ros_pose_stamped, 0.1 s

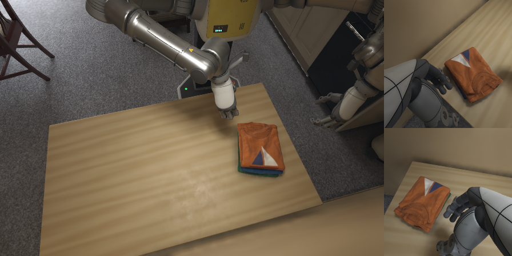R 559 -95 233, -30 41 -86, 92 -11 -38, 48, tips 13 19 134, 25 83 135, 7 83 135, -11 83 132. L 641 196 233, -48 -19 -86, -84 38 38, 48, tips 13 -19 134, 25 -83 135, 7 -83 136, -11 -83 131. Base. Camera 952 -320 871, -44 8 -89, 16 99 0
right_pose: {position: {x: 0.5595, y: -0.0951, z: 0.2329}, orientation: {x: -0.745, y: -0.613, z: -0.014, w: 0.264}}
right_gripper: {position: 0.0475}
right_thumb: {thumb_x: 0.0134, thumb_y: 0.0191, thumb_z: 0.1342}
right_index: {index_x: 0.0247, index_y: 0.0825, index_z: 0.1352}
right_middle: {middle_x: 0.0067, middle_y: 0.0830, middle_z: 0.1355}
right_ring: {ring_x: -0.0111, ring_y: 0.0832, ring_z: 0.1317}
left_pose: {position: {x: 0.6406, y: 0.1957, z: 0.2332}, orientation: {x: 0.555, y: -0.788, z: -0.061, w: 0.260}}
left_gripper: {position: 0.0479}
left_thumb: {thumb_x: 0.0134, thumb_y: -0.0189, thumb_z: 0.1339}
left_index: {index_x: 0.0252, index_y: -0.0832, index_z: 0.1349}
left_middle: {middle_x: 0.0066, middle_y: -0.0827, middle_z: 0.1355}
left_ring: {ring_x: -0.0113, ring_y: -0.0831, ring_z: 0.1311}
base: {forward: 0.0000, left: 0.0000, turn_left: 0.000}

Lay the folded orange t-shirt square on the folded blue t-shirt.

right_pose: {position: {x: 0.5584, y: -0.0952, z: 0.2331}, orientation: {x: -0.745, y: -0.613, z: -0.014, w: 0.264}}
right_gripper: {position: 0.0517}
right_thumb: {thumb_x: 0.0124, thumb_y: 0.0160, thumb_z: 0.1342}
right_index: {index_x: 0.0247, index_y: 0.0856, index_z: 0.1352}
right_middle: {middle_x: 0.0067, middle_y: 0.0860, middle_z: 0.1355}
right_ring: {ring_x: -0.0111, ring_y: 0.0862, ring_z: 0.1317}
left_pose: {position: {x: 0.6399, y: 0.1971, z: 0.2332}, orientation: {x: 0.555, y: -0.788, z: -0.061, w: 0.260}}
left_gripper: {position: 0.0530}
left_thumb: {thumb_x: 0.0124, thumb_y: -0.0149, thumb_z: 0.1339}
left_index: {index_x: 0.0252, index_y: -0.0862, index_z: 0.1359}
left_middle: {middle_x: 0.0066, middle_y: -0.0867, middle_z: 0.1355}
left_ring: {ring_x: -0.0113, ring_y: -0.0872, ring_z: 0.1311}
base: {forward: 0.0000, left: -0.0001, turn_left: 0.000}
